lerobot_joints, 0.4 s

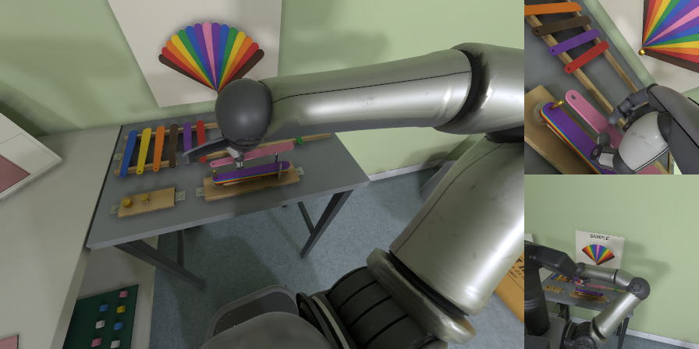R joints 156 44 58 129 -81 -73 82, 399 -70 89, 0 0 -100, 100 -9 0, 8, tips 14 24 91, 15 52 92, 6 38 53, -8 36 47. Torso joints 524. Base. Camera 121 -26 390, 58 -21 -79, -34 -94 0
{"j1.pos": 156.1, "j2.pos": 43.8, "j3.pos": 58.5, "j4.pos": 128.9, "j5.pos": -80.5, "j6.pos": -72.6, "j7.pos": 81.7, "grip.pos": 10, "thumb_x.pos": 14.4, "thumb_y.pos": 24.4, "thumb_z.pos": 90.6, "index_x.pos": 14.8, "index_y.pos": 51.6, "index_z.pos": 92.3, "middle_x.pos": 5.7, "middle_y.pos": 38.1, "middle_z.pos": 52.8, "ring_x.pos": -8.2, "ring_y.pos": 35.6, "ring_z.pos": 46.7, "t1.pos": 524.1, "forward.pos": 0.0, "left.pos": 0.0, "turn_left.pos": 0.0}

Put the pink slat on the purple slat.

{"j1.pos": 156.0, "j2.pos": 43.7, "j3.pos": 58.3, "j4.pos": 129.6, "j5.pos": -80.8, "j6.pos": -72.1, "j7.pos": 83.9, "grip.pos": 0, "thumb_x.pos": 14.6, "thumb_y.pos": 29.1, "thumb_z.pos": 89.1, "index_x.pos": 15.8, "index_y.pos": 45.8, "index_z.pos": 89.8, "middle_x.pos": 5.7, "middle_y.pos": 38.1, "middle_z.pos": 52.8, "ring_x.pos": -8.1, "ring_y.pos": 35.6, "ring_z.pos": 46.6, "t1.pos": 524.1, "forward.pos": 0.0, "left.pos": 0.0, "turn_left.pos": 0.0}
